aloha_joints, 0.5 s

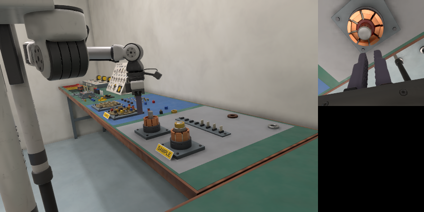R joints -107 95 91 140 88 85 -16, 489 187 100, 0 0 -100, -29 -96 0, 12. Torso joints 621. Base. Camera 224 -599 305, 40 89 -23, 90 -42 -8
[-1.870, 1.653, 1.593, 2.448, 1.537, 1.491, -0.277, 0.11, 0.621, 0.000, 0.000, 0.000]

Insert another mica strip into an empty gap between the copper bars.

[-1.502, 1.695, 1.582, 2.197, 1.432, 1.563, -0.524, 0.11, 0.621, 0.000, 0.000, 0.000]
